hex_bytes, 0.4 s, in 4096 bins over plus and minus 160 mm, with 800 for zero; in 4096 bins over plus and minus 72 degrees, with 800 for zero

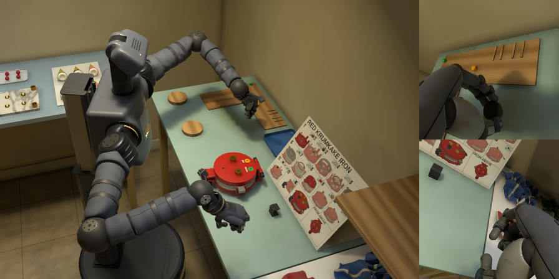R 111 1113 848, 0 100 1, 99 0 14, 12, tips 18 28 107, 17 66 108, 7 43 74, -10 40 66, -21 39 59. L 230 1205 1564, 0 100 0, -55 0 -83, 21, tips 15 -28 124, 24 -64 125, 7 -65 125, -10 -42 56, -22 -42 51. Base. Camera 1295, 2 66 75, 100 -4 0

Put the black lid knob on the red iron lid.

800800800800800800DEA80080080080080080080080080080080080080080080090AC557698067FD863EFA800800800800800800800800800800800800800800800800800800
